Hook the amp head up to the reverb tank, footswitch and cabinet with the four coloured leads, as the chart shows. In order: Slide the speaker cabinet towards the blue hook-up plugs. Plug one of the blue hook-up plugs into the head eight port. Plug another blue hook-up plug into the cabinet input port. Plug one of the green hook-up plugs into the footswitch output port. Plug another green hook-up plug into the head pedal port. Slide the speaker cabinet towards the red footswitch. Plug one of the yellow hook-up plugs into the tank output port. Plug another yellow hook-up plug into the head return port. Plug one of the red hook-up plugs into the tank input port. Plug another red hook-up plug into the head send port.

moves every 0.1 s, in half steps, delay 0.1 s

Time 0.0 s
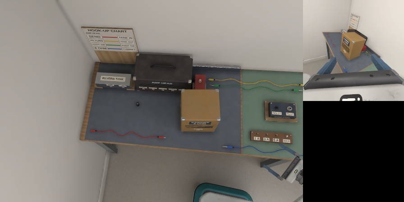C569 R604813291432532566559470575110e566770209

hold
R489500514498498502500
R473502535494496506490
R450504562490492510500
R429504585485490515500
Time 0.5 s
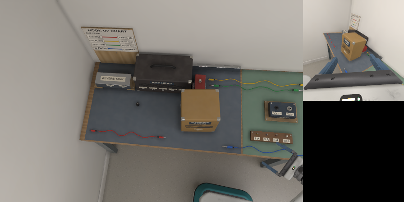C569 R601813296430532564558473577100e567770208

R414502599485490517500
R408502603483492517500
R404500601483494515500
R402498598485498515500
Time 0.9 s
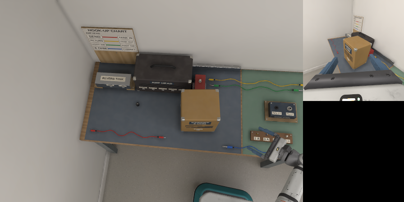C569 R584814315423531556555489583100e574769210

R396496594485502515500
R393494590485508515500
R389492586485512515500
R385488582487516514500
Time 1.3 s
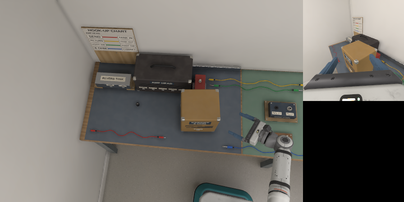C569 R563813333421529554557503582100e579769217

R383486576487520514500
R379484570487524514500
R378484562487530514500
R376482557487534514500
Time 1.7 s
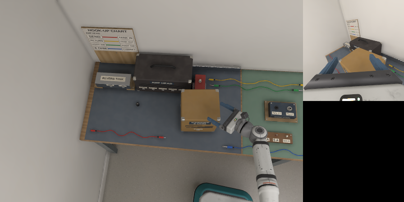C569 R539811347426527562567516573100e579769221

R374482551487536514500
R374482547485538513500
R374486541485542513500
R377488538485544513500
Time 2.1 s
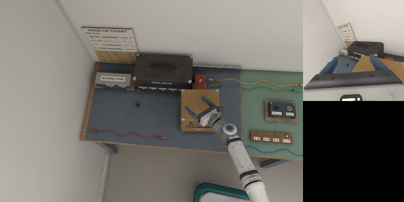C569 R514808357441528576581528552100e577770226

R379498534485548513500
R383504530483550513500
R389516524481556515500
R401534520479560517500
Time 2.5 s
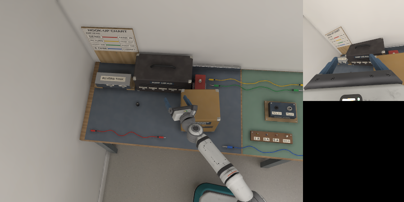C569 R491808363466533588590540519100e566772236

R419562517479564517500
R441584514477566515500
R470602507476568513500
R492614504476568513500
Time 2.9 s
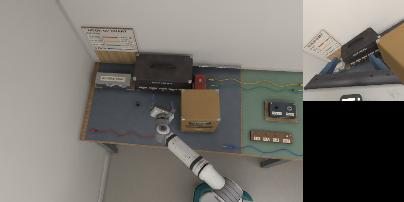C569 R476821366502546589583549473100e545781249

R514624503476568513500
R528632501474568511500
R542638500474570511500
R554640496474570509500
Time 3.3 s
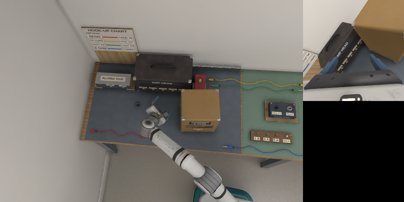C569 R478846366536562570556546431100e528796262

R560636494476568509500
R562632494478564509500
R552612494482554507500
R542584494484542505500
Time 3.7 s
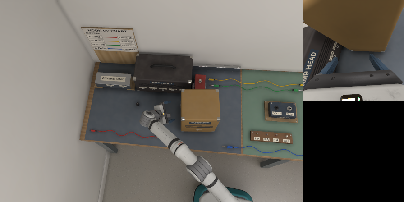C569 R490873365557573537515535408100e521814276

R524550495490526504500
R512522498
hold
hold
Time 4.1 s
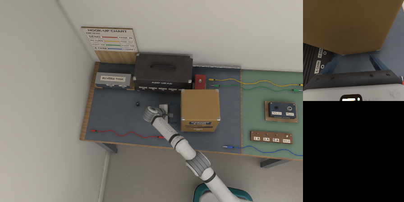C569 R494882364561576523500529404100e521822283

R500498500500500500500
hold
R506500500
R514500499
R518500499
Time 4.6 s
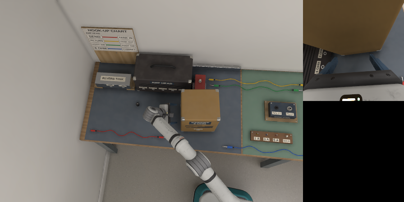C569 R495882364561576523500529404100e521822283

R518500499
R516504499
R516504499
R516502499
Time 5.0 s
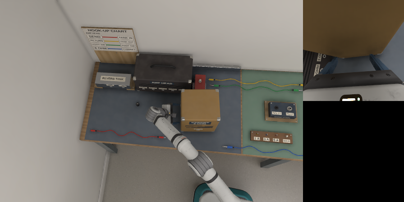C569 R498883364561576524500529404100e523819282

R516500501
R518500501
R524502503
R530502503500502498500
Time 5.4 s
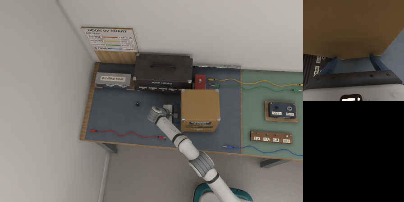C569 R500883364560577523499530405100e524817282

R532502503
R536502503
R540500503
R542502504498504496500
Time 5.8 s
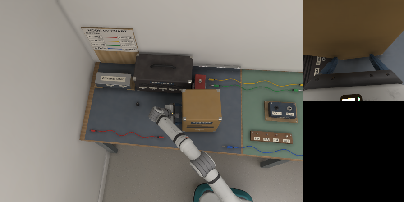C569 R502883364559577524499530405100e526815281

R546504506
R548504504
R548504504500504494500
R548502502500506494500
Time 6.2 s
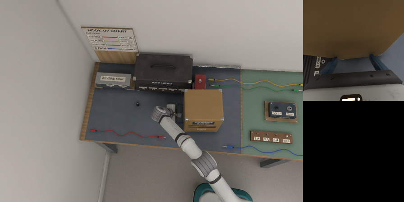C569 R505883364559578523498529404100e528813281

R546502504
R548502504
R548504504
R550504502498506494500
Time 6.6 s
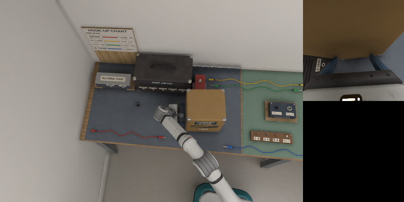C569 R508883364559577523497530405100e529811281

R548504502
R546502502
R546504502
R548504502
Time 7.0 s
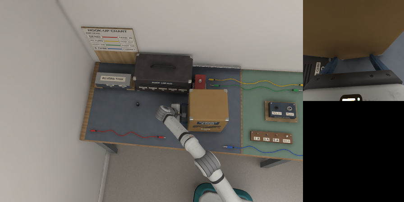C569 R512884365560577522496530405100e531810281

R548504502498506496500
R548502502
R548504500
R548504500
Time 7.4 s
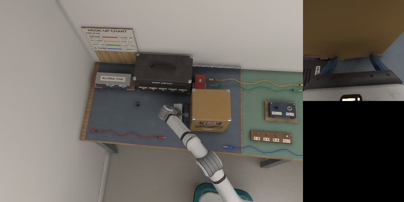C569 R515884365559578521495529405100e533809281

R550504500
R548502502500506494500
R548504500
R548504500
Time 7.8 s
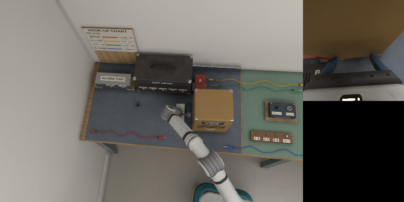C569 R519884365560577521495530405100e535807281

R548504500
R548504500
R548504500
R548502500
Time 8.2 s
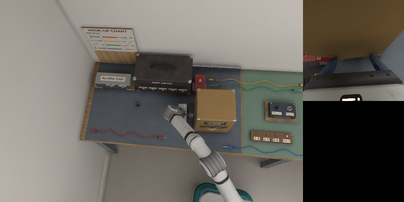C569 R522885364560578521494530405100e536805281

R548504498
R550504498
R550504498
R550504500
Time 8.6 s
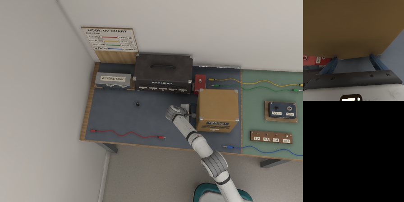C569 R525885364560578521494530405100e538804280

R548504500
R546504498
R548504498
R546504498
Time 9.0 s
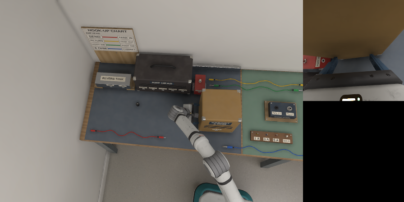C569 R529885364560577521494530405100e540802280

R548504498
R548504498
R548504498
R548502498
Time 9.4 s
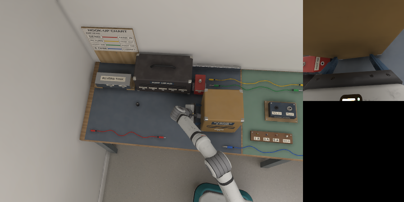C569 R532886364560577521494530405100e542801279

R548504498
R548504498498502494500
R548504498
R546502498
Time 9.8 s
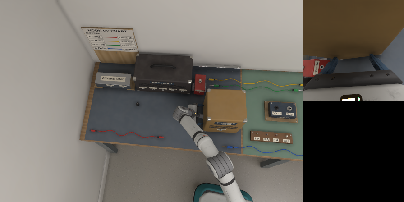C569 R536886363560577521494530405100e544800279

R546502498
R546502496
R546500498
R540502497498502494500
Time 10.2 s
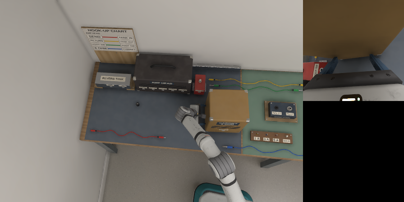C569 R539886363560577521495530405100e545798278

R536502499
hold
R526502499500502496500
R522502499
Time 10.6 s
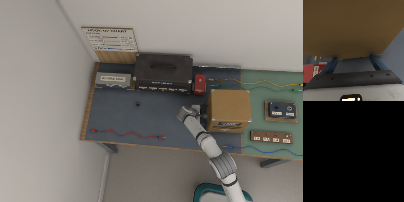C569 R541886363560577521495529405100e546798278

hold
hold
R492486502
R472472499498496496460
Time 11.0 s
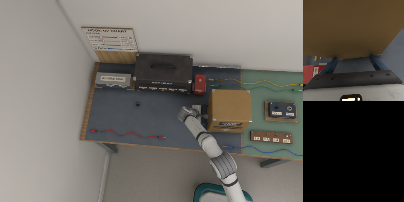C569 R542886363560577521495530405100e547798278

R453468484498476494460
R447474466496454492460
R454480452496440492460
R462486449496436494460
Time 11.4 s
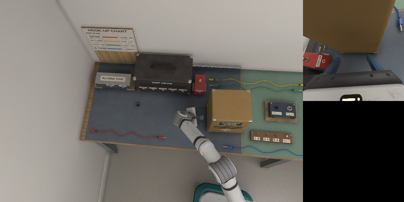C569 R534880359558575532516528405080e544794273

R468492447496434494460
R472492445496434494466
R476494445496434494500
R482496445498434496500
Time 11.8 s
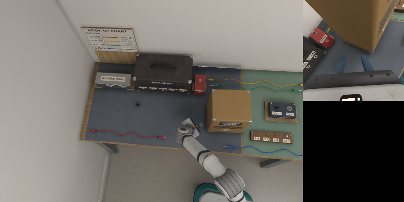C569 R527879348542574553557524422044e548784258

R486496445498434496500
R492496446496434496500
R498496448496434498500
R506498452496440498500
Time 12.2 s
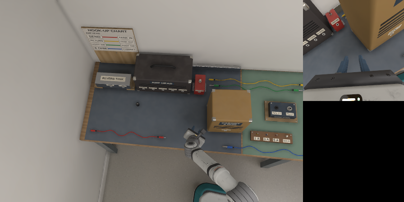C569 R525878337517574565587520455032e558775244

R505500468498460500500
hold
R500500500500498500500
R500500502
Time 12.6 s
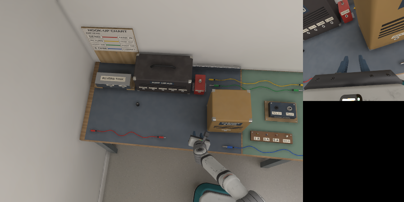C569 R526878332501574567595520476032e565772236

hold
hold
R509498484498474500500
R519498469498448498500
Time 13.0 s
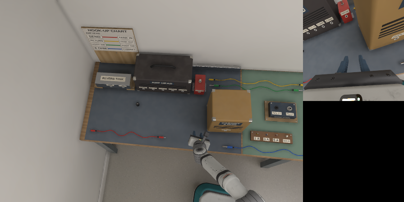C569 R526878332501574567595520477032e565772236

R536496459498434498500
R539500461500434496500
R551502466500434496500
R563504468500434494500
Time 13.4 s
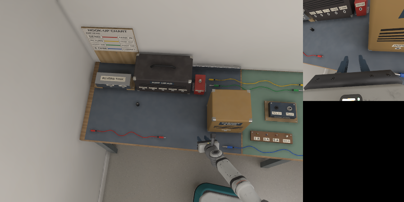C569 R533878325474575560596518520032e574770228

R577508471500432494500
R585510473502432494500
R597512472504434494500
R607514472506434494500
